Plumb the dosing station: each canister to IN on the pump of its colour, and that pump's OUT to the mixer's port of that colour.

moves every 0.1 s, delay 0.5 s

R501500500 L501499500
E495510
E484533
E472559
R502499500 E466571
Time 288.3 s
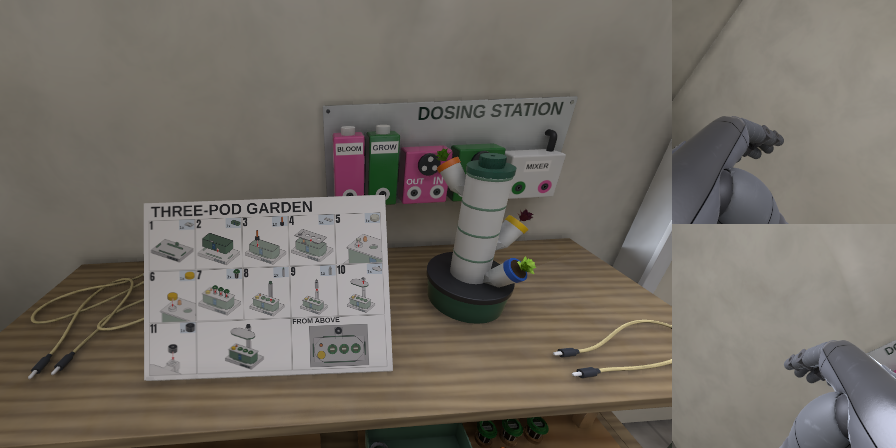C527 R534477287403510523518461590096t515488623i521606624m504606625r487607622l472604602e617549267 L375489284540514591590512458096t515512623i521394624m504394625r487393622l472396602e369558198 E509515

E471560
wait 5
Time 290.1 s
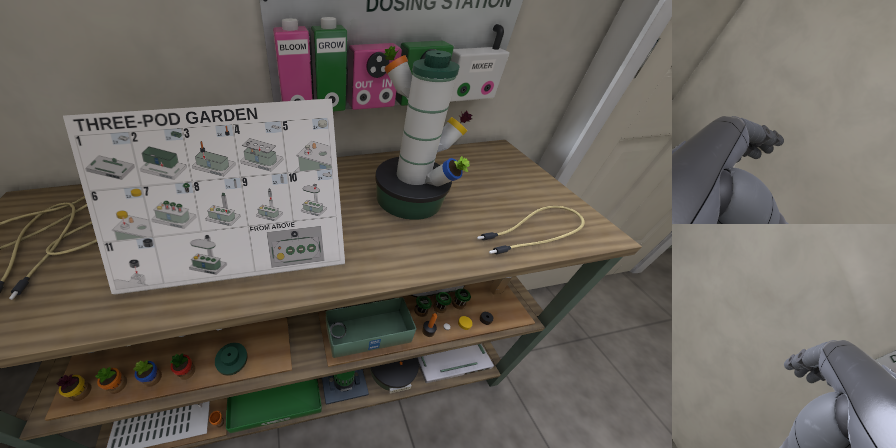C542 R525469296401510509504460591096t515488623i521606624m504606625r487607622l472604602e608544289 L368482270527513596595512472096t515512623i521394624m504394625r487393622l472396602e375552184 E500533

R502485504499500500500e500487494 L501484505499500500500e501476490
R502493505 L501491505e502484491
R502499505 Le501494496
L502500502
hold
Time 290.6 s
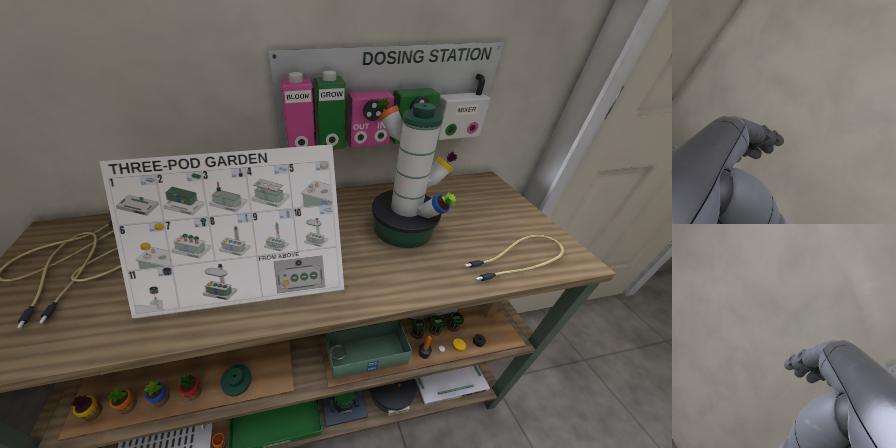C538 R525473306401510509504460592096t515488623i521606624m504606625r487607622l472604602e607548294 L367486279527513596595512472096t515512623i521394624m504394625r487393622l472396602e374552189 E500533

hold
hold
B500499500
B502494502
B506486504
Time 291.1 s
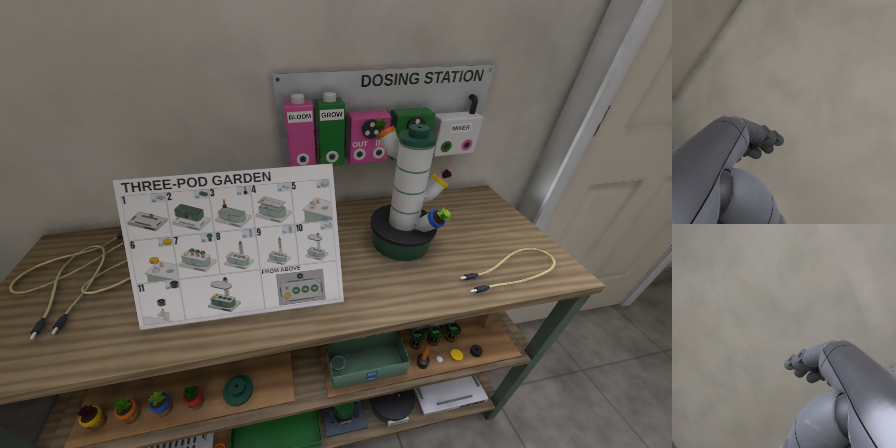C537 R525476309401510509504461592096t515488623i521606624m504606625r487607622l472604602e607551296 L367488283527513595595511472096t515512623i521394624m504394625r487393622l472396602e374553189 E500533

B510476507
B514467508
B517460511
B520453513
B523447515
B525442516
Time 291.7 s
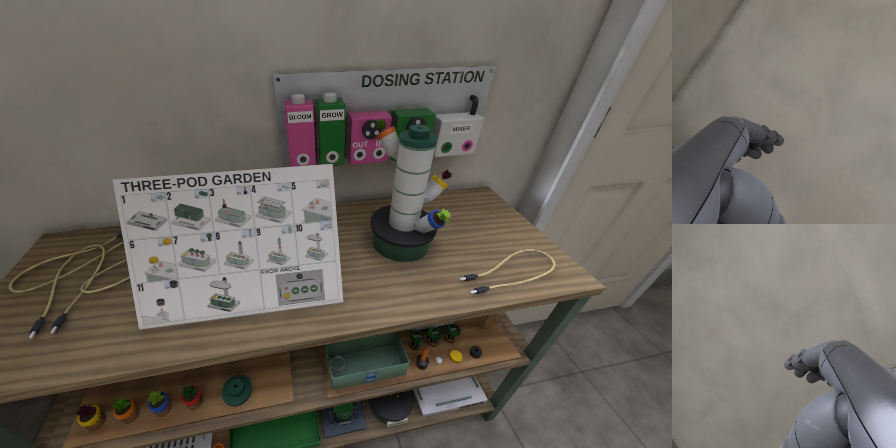C537 R525476309401510509504461592096t515488623i521606624m504606625r487607622l472604602e608551296 L367489282527513595595511472096t515512623i521394624m504394625r487393622l472396602e376553190 E500533

B527438517
B528435517
B529433518
B529432519
B529433519
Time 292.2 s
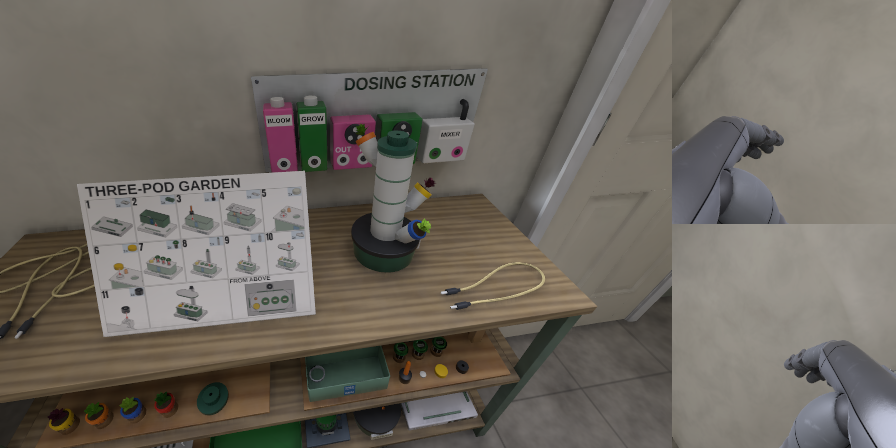C537 R525476309401510509504461592096t515488623i521606624m504606625r487607622l472604602e608551296 L368488283527513595595511472096t515512623i521394624m504394625r487393622l472396602e375552189 E500533

B528434518
B527438517
B525441516
B523447514
B520452513
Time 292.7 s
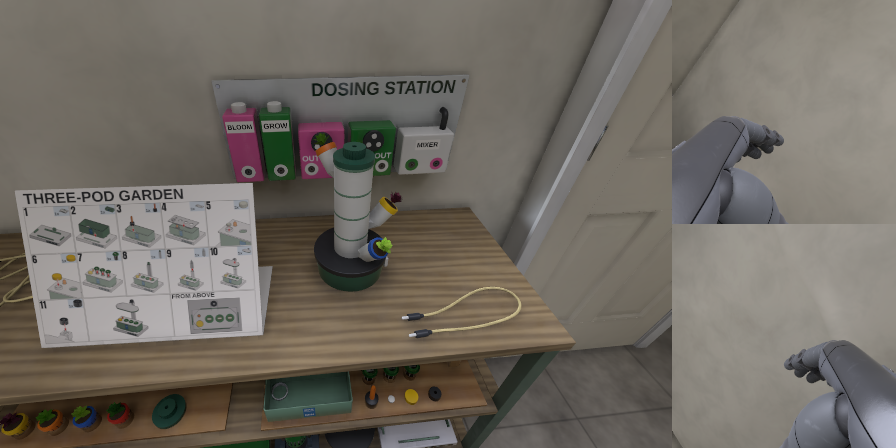C537 R525476309401510509504461592096t515488623i521606624m504606625r487607622l472604602e610551298 L367488283527513595595511472096t515512623i521394624m504394625r487393622l472396602e378552190 E500533

B517460511
B514467509
B511475507
B507484505
B503493502
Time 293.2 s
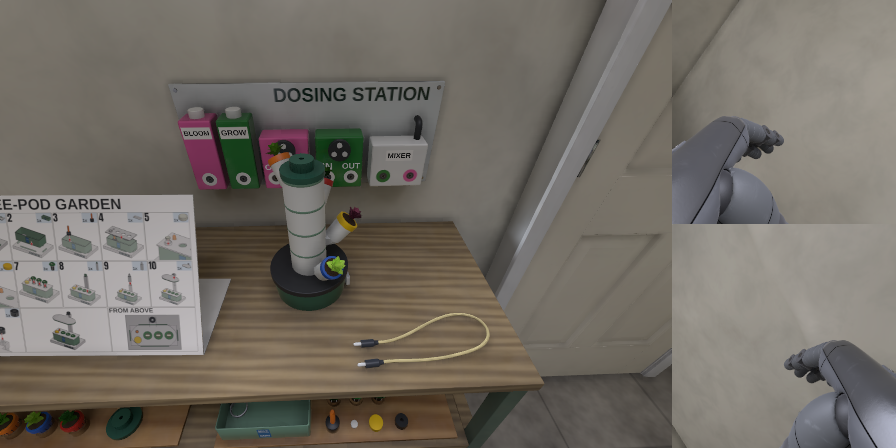C537 R525476309401510509504461592096t515488623i521606624m504606625r487607622l472604602e606551295 L367488282527513595595511472096t515512623i521394624m504394625r487393622l472396602e374553189 E500533

hold
hold
hold
hold
hold
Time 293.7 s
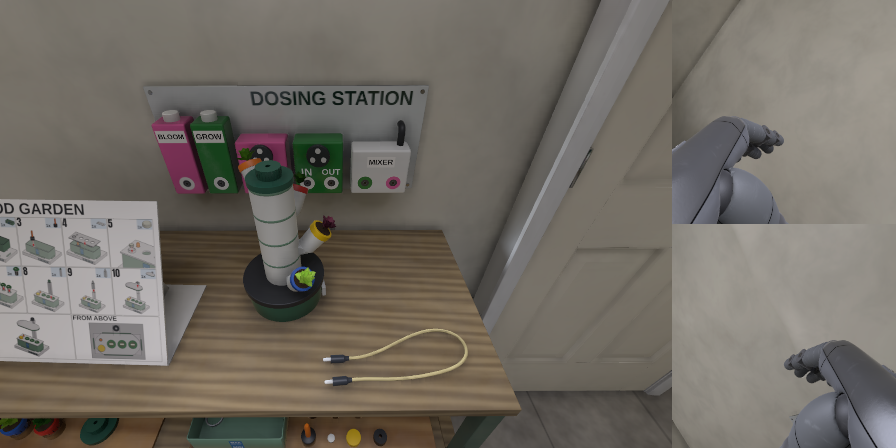C537 R525476309401510509504461592096t515488623i521606624m504606625r487607622l472604602e606551295 L367488282527514595595512472096t515512623i521394624m504394625r487393622l472396602e373552188 E500533

hold
hold
hold
hold
Ri499500500m500495500r500499500
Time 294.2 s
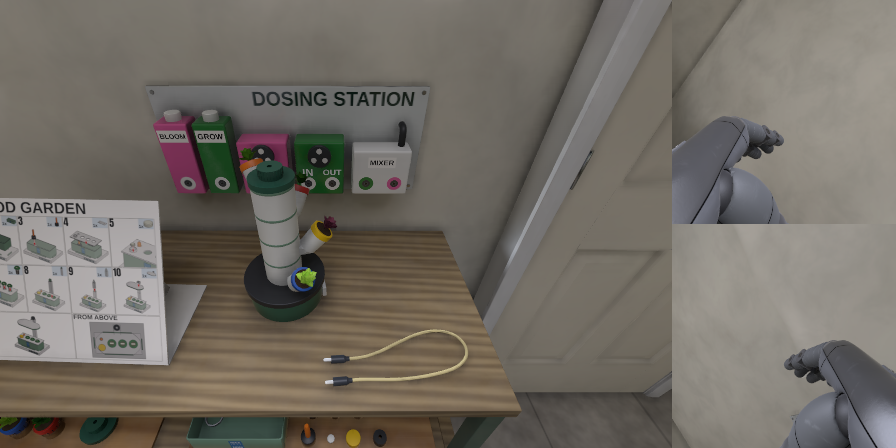C537 R525476309401510509504461592096t515488623i521606624m504606625r487607622l472604602e607551296 L367488282527513595595511472096t515512623i521394624m504394625r487393622l472396602e375553189 E500533

Ri497500500m500471496r500482501l500495503
Ri495500500m501446477r501452490l503467506
Ri495500500m502447460r502437461l507440489
Rm502467455r502455449l507442460
Rm501489470r502481459l502469454
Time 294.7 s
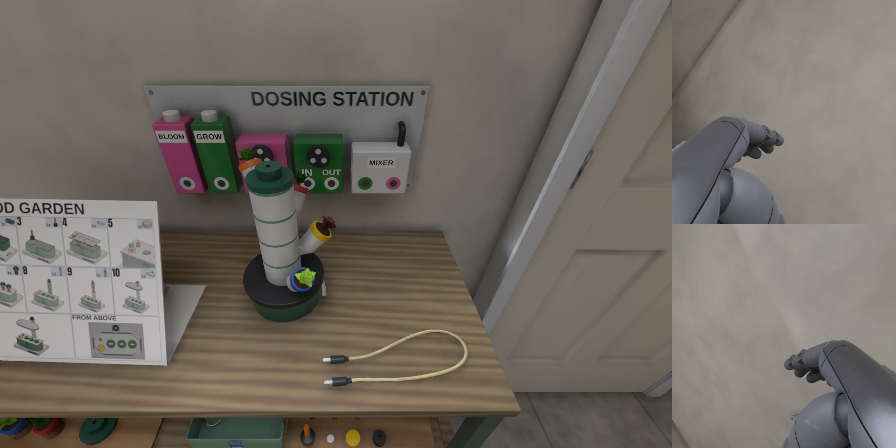C537 R525476309401510509504461592096t515488623i521606624m504606625r487607622l472604602e607551296 L367488283527513595595511472096t515512623i521394624m504394625r487393622l472396602e374553189 E500533

Rr501497482l501494468
Rr500499496l501501491
Rr500500495l501500496
hold
R501502503501500499500t500503501i500491502 L503499504500501501500
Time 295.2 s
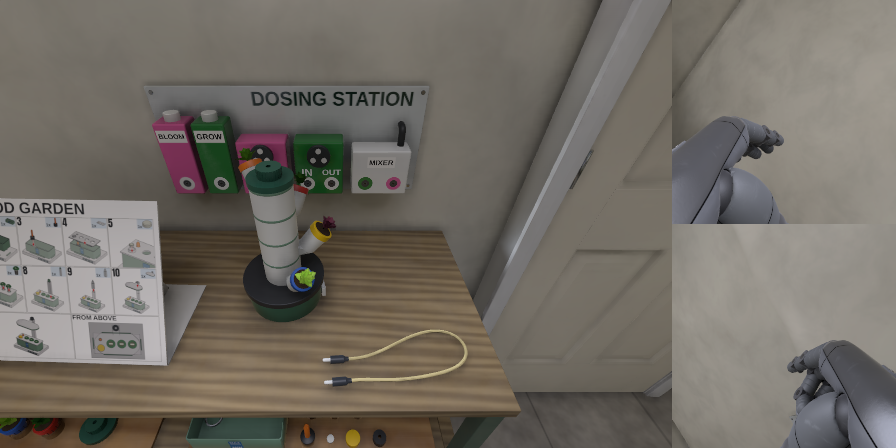C537 R525476309401510509504461592072t515488623i515605624m506545582r489541579l478539581e607551296 L367488282527513595595511472096t515512623i521394624m504394625r487393622l472396602e374553189 E500533

R501512507504500495500t500509502i500486502 L509500513499504505500
R499524513508500490500t500511501i500484501 L517501524497508510500
R498537519512499485500t500512501i500488500 L525502536495512514500
R497544524514499481500t500510500i500489500 L530502544495514517500
R497549525515500478500t500510500i500488500 L533502548495516519500
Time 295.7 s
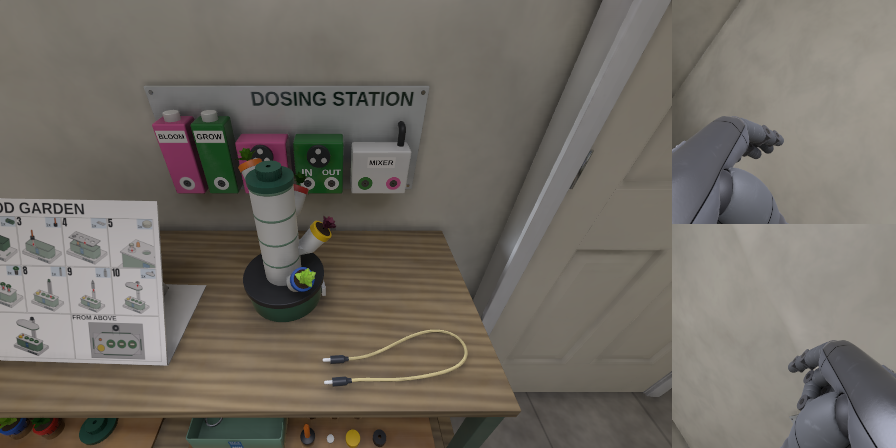C537 R525476309401510509504461592072t515488623i515605624m506544575r490540567l479539560e607551296 L367488282527513595595511472096t515512623i521394624m504394625r487393622l472396602e374553189 E500533

R496550525514502477500t500510500i500488500 L534502549495517520500
R495551524514502476500t500510500i500488500 L535504548494517520500
R495552524513503476500t500510500i500489500 L536506546494517520500e496516598
R495552524513504476500t500509500i500494500 L538510542495516521500e505512589
R495552523512504476500t500509500i500495500 L542511537496516522500e511504568
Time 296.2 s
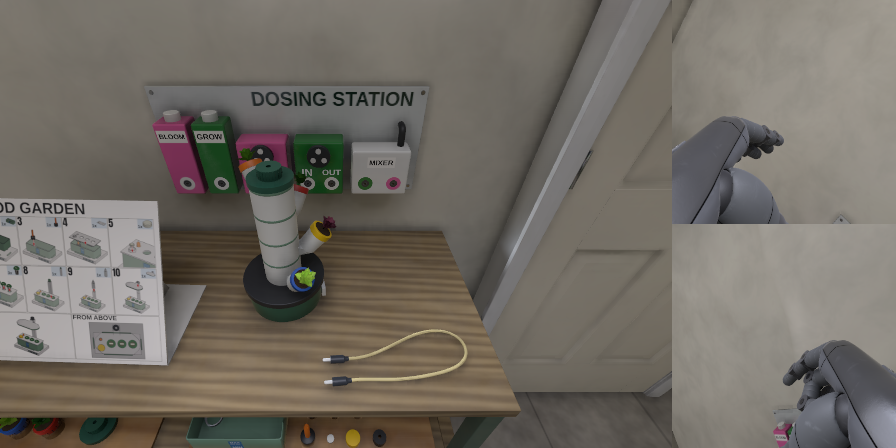C537 R523492317405530512493445583045t515503625i515584626m506544575r490540566l479539560e609562294 L377490297539526588585528455096t515512623i521394624m504394625r487393622l472396602e369550204 E500533

R494553520512503476500t500510500 L544515531496514523500e512500549
R493553518513503476500t500505499i500491498m500500499 L545517527496513523500e513497541
R491555515515500477500t501521494i503478492m500500497r500501498l500500498 L545520524496512524500
R490555511516497478500t500502500i500499500m501500500r500501500l500501500 L545522522497512524500
R490555506517493480500t500500501i499508502m500500501l500500501 L546524520497512524500
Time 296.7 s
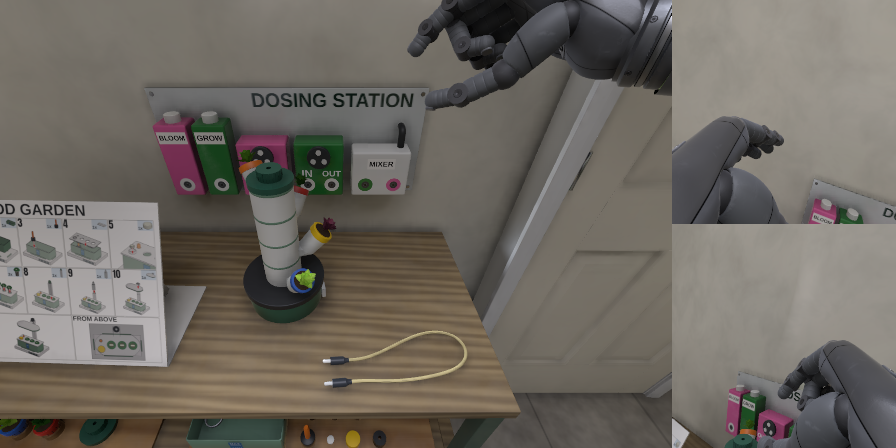C537 R521520329425560527472434569023t515518625i515568626m506544574r490540566l479539560e612570290 L394495319548551571555546430096t515512623i521394624m504394625r487393622l472396602e367555244 E500533

R489551502517489482500r500500501l500500501 L548525517498512524500
R490546497516486484500 L548527515498511524500
R490541494516483486500 L548528513498510525500
R491536490515481488500 L548529512498510525500
R491532488514479490500 L548529510499510525500
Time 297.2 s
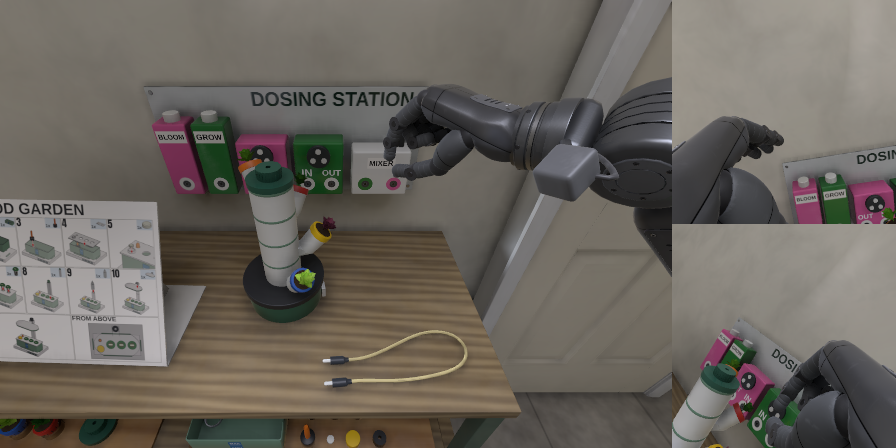C537 R517545337450575543449434555000t516534622i517553621m506544573r490540565l479539559e612576288 L413504331539572558521554419096t515512623i521394624m504394625r487393622l472396602e372553259 E500533

R491528486513477491500 L548530510499510525500e520493524
R491526486513476492500 L548531510499510525500e522489523
R492523485512476492500 L548532510499509525500e526490525
R492522485512477493500 L547531509499509524500e529492526
R491522485512476493500 L548531509499510524500
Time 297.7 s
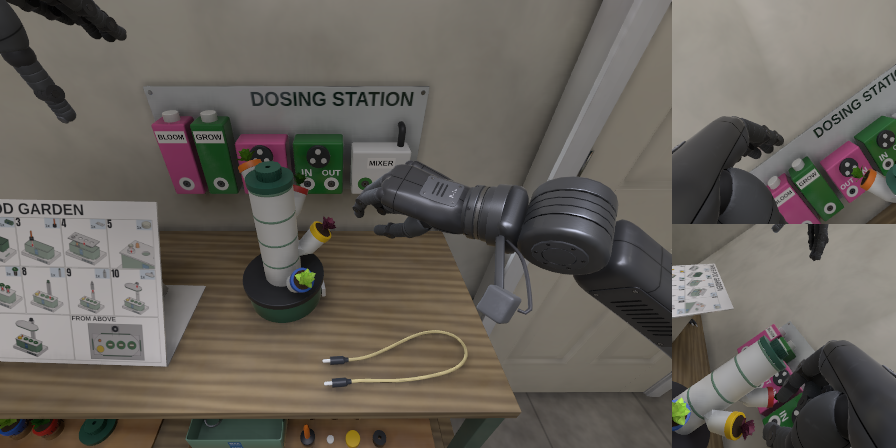C537 R511569335456572554421441516012t515528625i515566625m506544574r490541566l479539560e616584280 L437521340512587548479549416096t515512623i521394624m504394625r487393622l472396602e382551276 E500533

R491523485512476493500 L547532509499510525500
R492522485512475493500 L547531509499510524500
R493522485512475493500 L543530508499509523500
R494522486512475493500 L537526507499508520500
R495523487512475493500 L529520505500506515500
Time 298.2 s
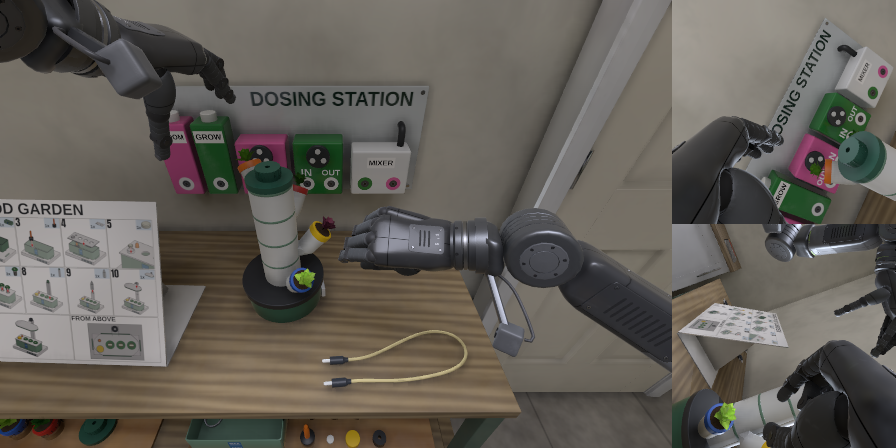C537 R507582328445568549417453471012t515528625i515566625m506544574r490540566l479539560e615588279 L459537346482587546447530421096t515512623i521394624m504394625r487393622l472396602e395546289 E500533

R497523489511476494500e486503511 L515510502500503508500
R498523489510475494500 L505503500
R501522491510475495500
R504523492509474496500
R508523494507474497500
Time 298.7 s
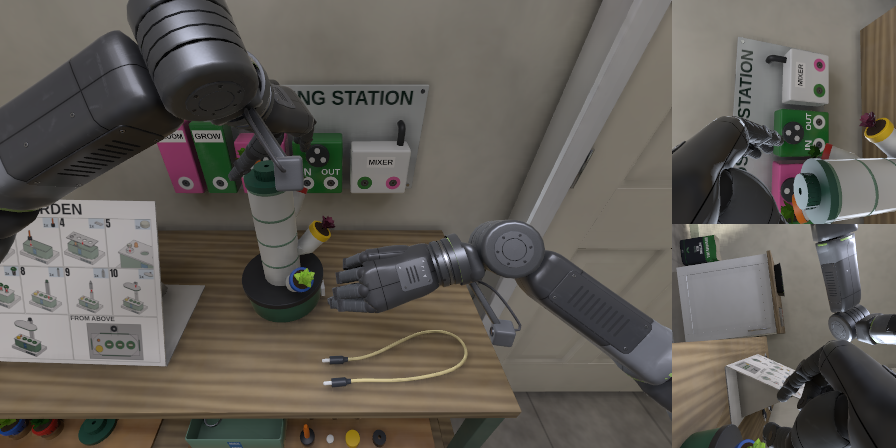C538 R503593321434566537433472431012t515528625i515566625m506544574r490540566l479539560e607594283 L479551351456576548429503430096t515512623i521394624m504394625r487393622l472396602e413544299 E500533

R511522496506474498500
R513522497506474498500
R513521497506475498500
R511517497505479498500
R507512498503484499500
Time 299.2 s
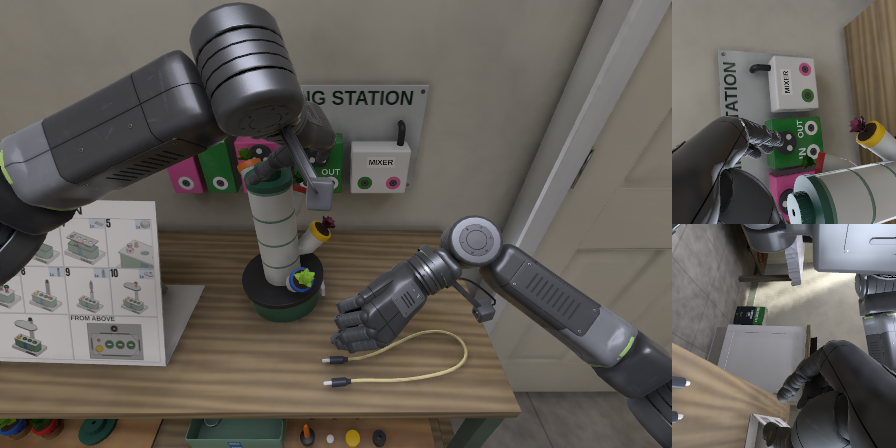C537 R503604316427566520464488407012t515528625i515566625m506544574r490540566l479539560e602595287 L482553352454574548428500431096t515512623i521394624m504394625r487393622l472396602e415544300 E500533

R504506499502491499500
R501502499e499496503
hold
hold
hold
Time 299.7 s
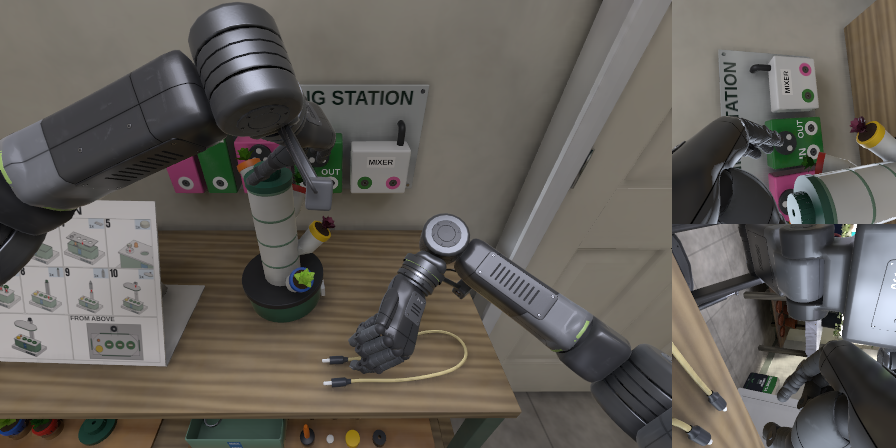C538 R510616314426567493508499400012t515528625i515566625m506544574r490540566l479539560e594596291 L482553352454574548428500431096t515512623i521394624m504394625r487393622l472396602e415544300 E500533

R500499499
hold
R500498498 L499498498
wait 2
R499499499
hold
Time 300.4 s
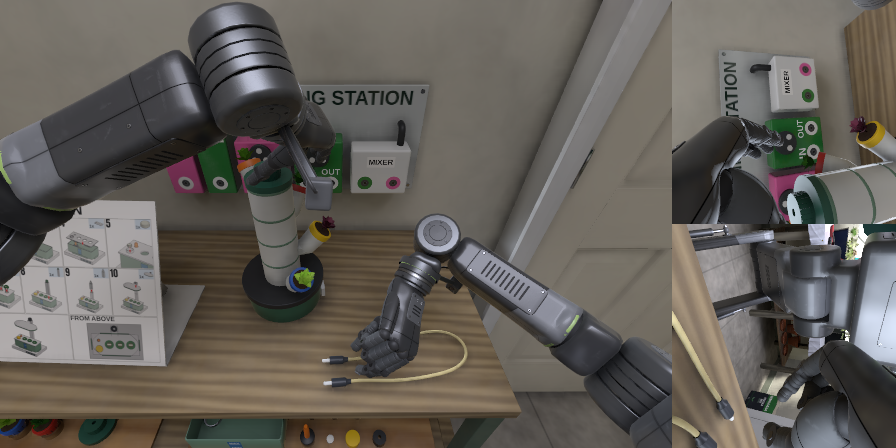C538 R510617313427568490513500401012t515528625i515566625m506544574r490540566l479539560e594595292 L482553352454574548428500431096t515512623i521394624m504394625r487393622l472396602e415544300 E500533

hold
L498501500
L494505503
L490510506500501500500
L487515509
L485517510
L485519512
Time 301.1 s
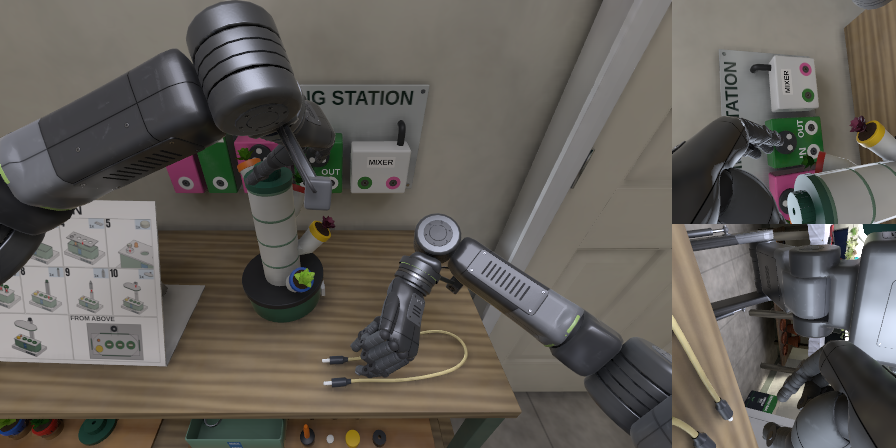C538 R510617313427568490513500401012t515528625i515566625m506544574r490540566l479539560e594595292 L482553352454574548428500431096t515512623i521394624m504394625r487393622l472396602e415544300 E500533

L486518512
L489517510
L491513508
L494510506
L495506504
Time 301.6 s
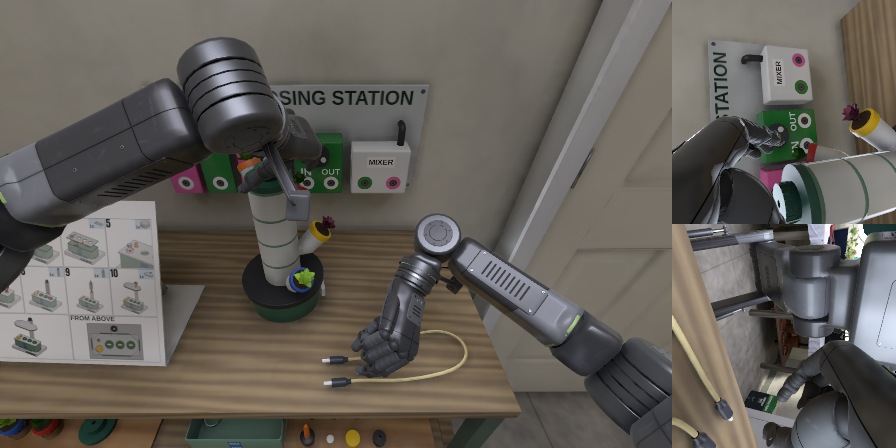C538 R510617313427568490513500401012t515528625i515566625m506544574r490540566l479539560e594595292 L475560356454574549427500431096t515512623i521394624m504394625r487393622l472396602e409549298 E500533

hold
hold
hold
hold
Lm500501500r500501500
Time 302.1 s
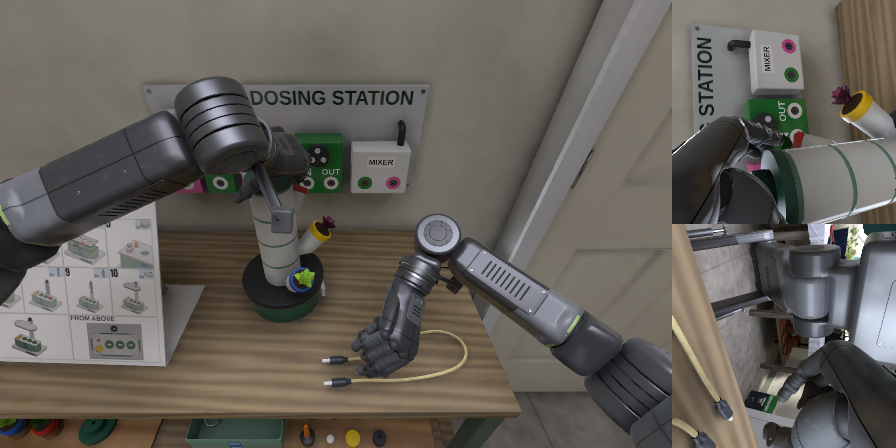C538 R510616313427568490513500401012t515528625i515566625m506544574r490540566l479539560e594595292 L471567360454574549427500432096t515512623i521394624m504394625r487393622l472396602e406554297 E500533

Lt500496501i500505501m500505500r500505500l500503502
hold
Lt500496501i500505501m500505500r500505500l500503502
Lt500493500i500506500m500505500r500505500l500504502
Lt500494500m500505500r500505500
Lt500495500i500504500m500505500r500505500l500503502
Lt500495500i500505500m500505500r500505500
Lt500494500i500505500m500505500r500505500l500502501
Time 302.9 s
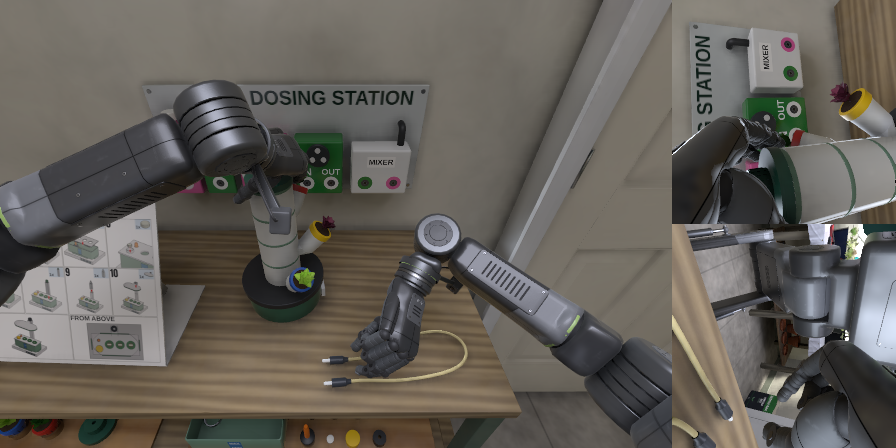C538 R510617313427568490513500401012t515528625i515566625m506544574r490540566l479539560e594595292 L471567361454574549427500431095t515508624i521399625m504398625r488398622l472398604e405554296 E500533

Lm500505500r500505500l501505502
L500499499t500495500i500499500m500505500r500505500l500505502
L500499499t500495500i500499500m500505500r500505500
Lt500498500i500501500m499500500r500505500l500504501
Lt500483500i500510501m500504500l500504501
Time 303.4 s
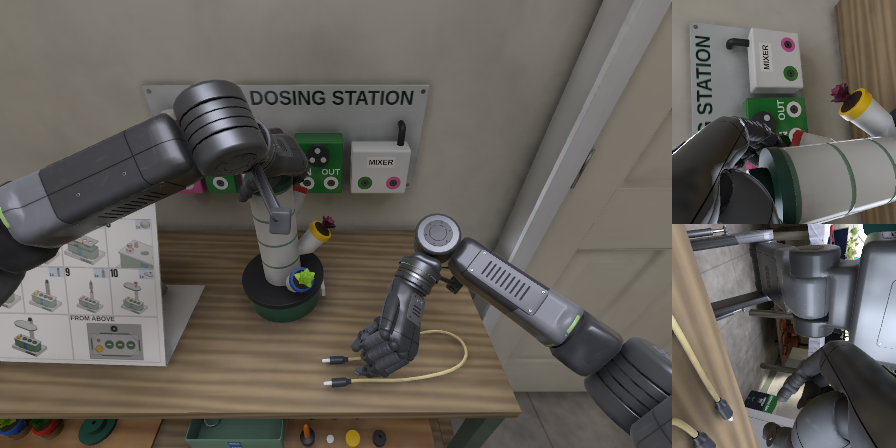C538 R510617313427568490513500401012t515528625i515566625m506544574r490540566l479539560e594595292 L471567361454574549427500432079t515500624i521407626m504406625r488405622l472403606e405554296 E500533

Lt501467496i500518500m500509499r500504500
Lt503457492i500522499m501512499r500505500
Lr500506500
Li499523498m500513498l500502500
hold
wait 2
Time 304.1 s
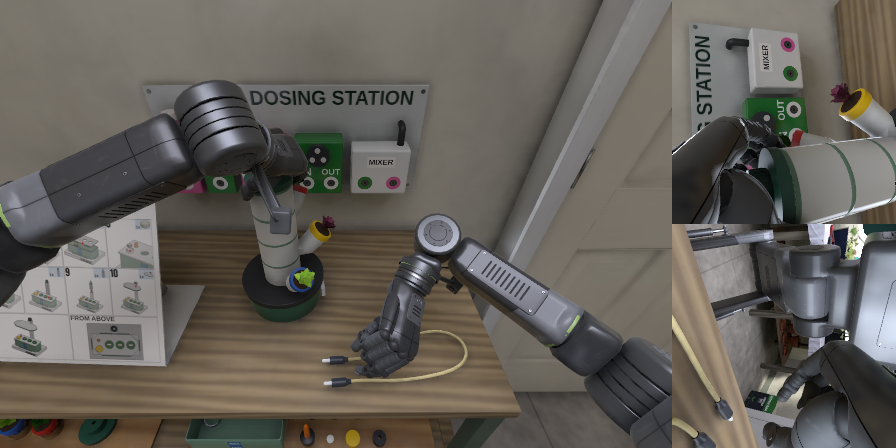C538 R510616313427568490513500401012t515528625i515566625m506544574r490540566l479539560e594595292 L471567361454574549427500431069t515493624i521410626m504410625r487412622l472412609e406554297 E500533

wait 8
L500496497
L500492497
L499489495501502500500e497493498
L499486493501505500500t501460492i500524499
L499486491502508499500
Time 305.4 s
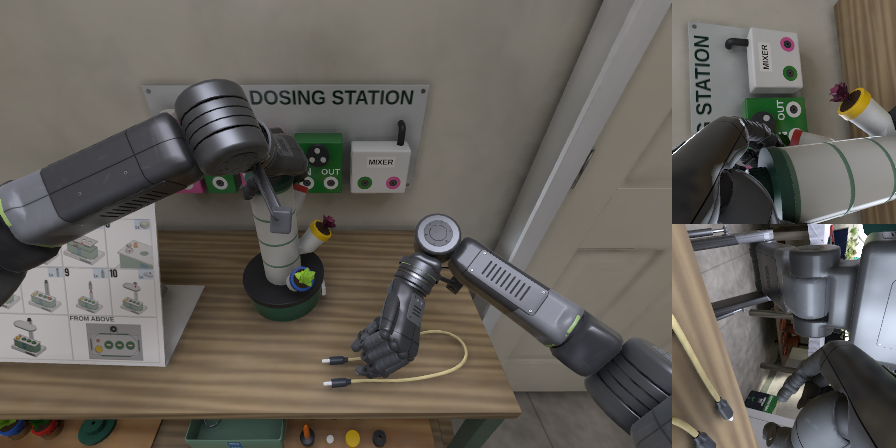C538 R510617313427568490513500401012t515528625i515566625m506544574r490540566l479539560e594595292 L471567361454574548427499431069t515493625i520409625m504410625r487411622l472414609e406554296 E500533

L500487490502509499500t497459491r501506500
L500489492502507499500t498459491m500512499
hold
L503485495
L503486496
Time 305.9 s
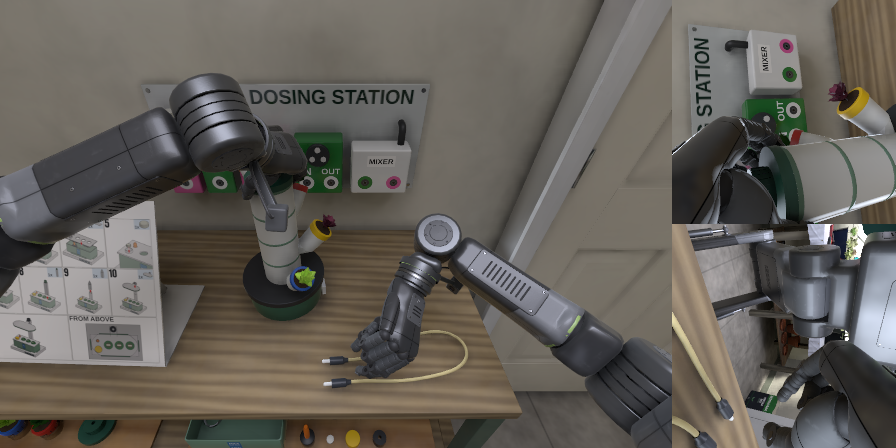C538 R510616313427568490513500401012t515528625i515566625m506544574r490540566l479539560e594595291 L471566360455575549425498433069t519493625i521409625m504410625r487412622l472414609e405552295 E500533

hold
hold
L501492497
hold
L502491497
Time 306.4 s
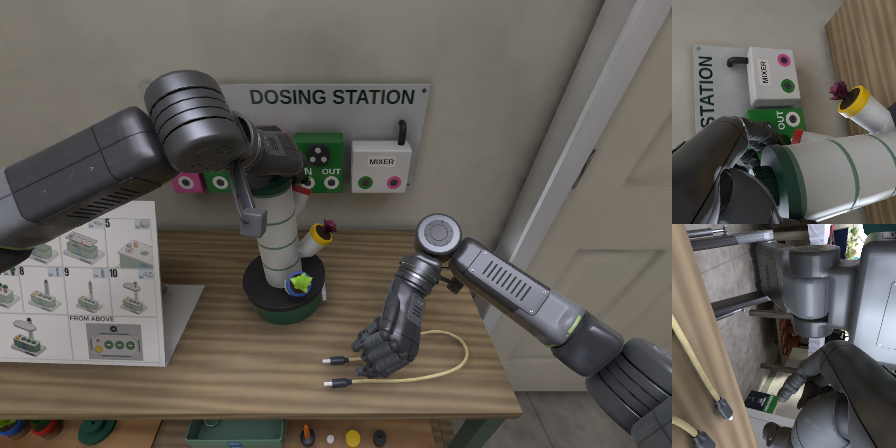C538 R510616313427568490513500401012t515528625i515566625m506544574r490540566l479539560e594595291 L471564358460574553420499441068t521493625i523409626m506410626r488413622l472414609e402552293 E500533

hold
L502491497501500498500
hold
hold
L502492494501504499500
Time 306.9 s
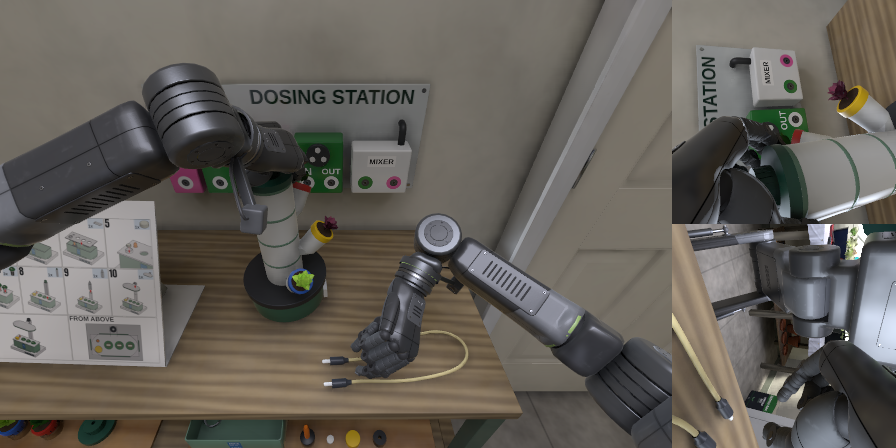C538 R510616313427568490513500401012t515528625i515566625m506544574r490540566l479539560e594595291 L471564358460574553420499441068t522493625i522409626m506410626r488413622l472414609e402552293 E500533

L502492491501509500500
L502492487501514500500
L502492486501517500500
L502492484501519500500
L502492484501520500500
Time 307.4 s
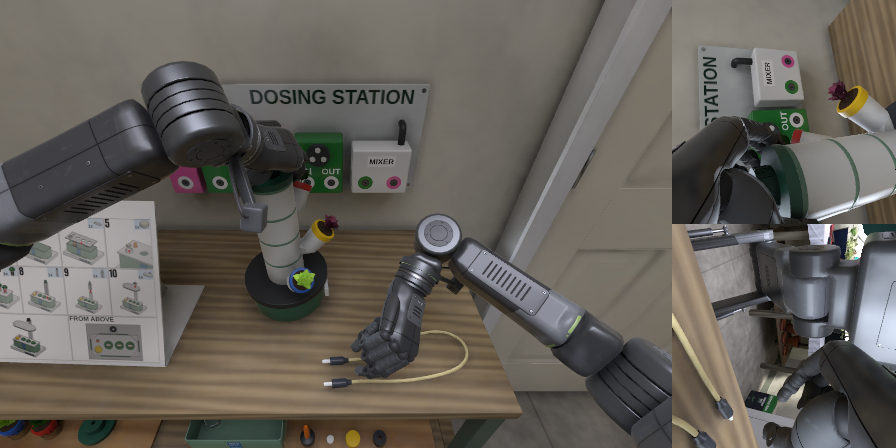C538 R510616313427568490513500401012t515528625i515566625m506544574r490540566l479539560e594595291 L471563358461575554419499442068t522493625i522409626m506410626r488413622l472414609e402552293 E500533

L501491484500520500500
L501492484500520500500
L500492484500521499500
L499492484500521499500e488504489
L498491484500520499500e489504490
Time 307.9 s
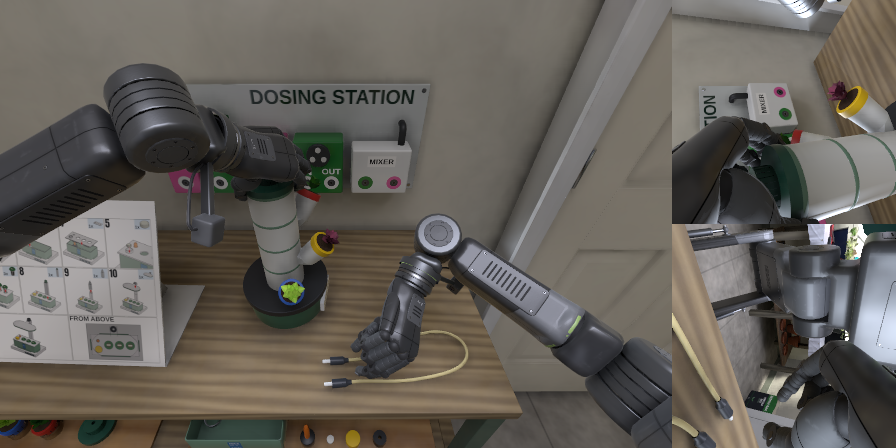C538 R510616313427568490513500401012t515528625i515566625m506544574r490540566l479539560e594595291 L472563353476574563406498467068t522493625i522409626m506410626r488413622l472414609e395555288 E500533

L499491483501520499500e492504492
L499492483501520499500e494506494
L499491483501521499500e495505495
L498491483500520498500e498505497
L497491483500520499500e500505499
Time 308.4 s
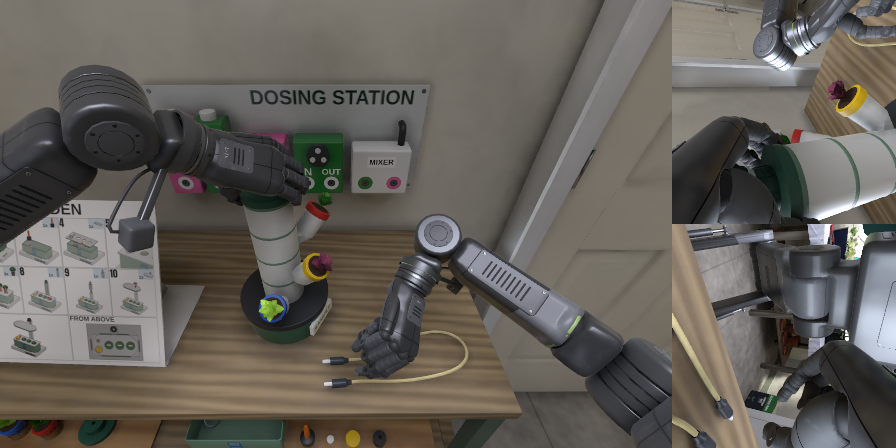C538 R510617313427568490513500401012t515528625i515566625m506544574r490540566l479539560e594595291 L473564346498574567400496502068t523492625i522409626m506410626r488413622l472414609e389558283 E500533

L497492484500520499500e502505501
L498492484500521499500e502504502
L498492484500521499500e503503503
L498491484500520499500e505502505
L498492485500520499500e506502506
